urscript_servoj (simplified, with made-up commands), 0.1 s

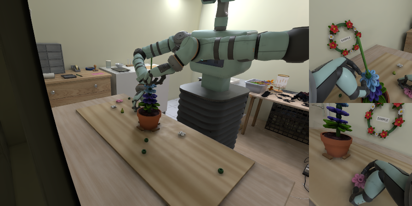R joints 51 60 -74 114 -165 40 -98, 450 -108 829, -6 49 -87, 99 13 0, 24, tips 14 14 91, 14 64 92, 5 37 62. L joints 84 61 -75 114 74 -52 100, 512 49 1023, -7 -49 -87, -99 14 0, 10, tips 14 -22 91, 15 -53 92, 5 -37 57. Torso joints 260. Camera 901 557 1207, -58 -72 -37, -79 61 5
right: servoj([0.8863, 1.0460, -1.2859, 1.9929, -2.8792, 0.7050, -1.7036])
right: rq_move(180)
right: set_thumb([0.014, 0.014, 0.091])
right: set_index([0.014, 0.064, 0.092])
right: set_middle([0.005, 0.037, 0.062])
left: servoj([1.4687, 1.0584, -1.3152, 1.9812, 1.2945, -0.9094, 1.7526])
left: rq_move(222)
left: set_thumb([0.014, -0.022, 0.091])
left: set_index([0.015, -0.053, 0.092])
left: set_middle([0.005, -0.037, 0.057])
set_torso([0.260])

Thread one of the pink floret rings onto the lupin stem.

right: servoj([0.8965, 1.0541, -1.2851, 2.0056, -2.8702, 0.7143, -1.7058])
right: rq_move(192)
right: set_thumb([0.013, 0.017, 0.090])
right: set_index([0.014, 0.060, 0.090])
right: set_middle([0.005, 0.037, 0.060])
left: servoj([1.4244, 1.1100, -1.3166, 1.9494, 1.3173, -0.8349, 1.6322])
left: rq_move(199)
left: set_thumb([0.013, -0.018, 0.091])
left: set_index([0.014, -0.059, 0.092])
left: set_middle([0.005, -0.037, 0.061])
